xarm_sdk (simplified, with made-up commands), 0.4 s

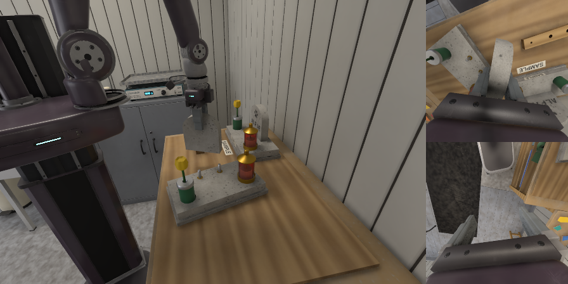R 344 -56 348, 0 0 -100, 0 100 0, 94. L 75 459 197, 0 -1 -100, -65 76 -1, 34. Base. Camera 635 205 460, -78 41 -48, 50 87 -7
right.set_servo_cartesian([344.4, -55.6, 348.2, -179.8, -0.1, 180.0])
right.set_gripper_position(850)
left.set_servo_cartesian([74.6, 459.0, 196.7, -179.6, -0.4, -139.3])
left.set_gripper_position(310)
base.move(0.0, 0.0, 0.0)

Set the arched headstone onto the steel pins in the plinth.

right.set_servo_cartesian([344.5, -56.1, 348.1, -179.9, -0.1, 180.0])
left.set_servo_cartesian([89.6, 454.3, 213.9, -179.9, -0.1, -157.1])
left.set_gripper_position(218)
base.move(-0.1, 0.0, 0.0)
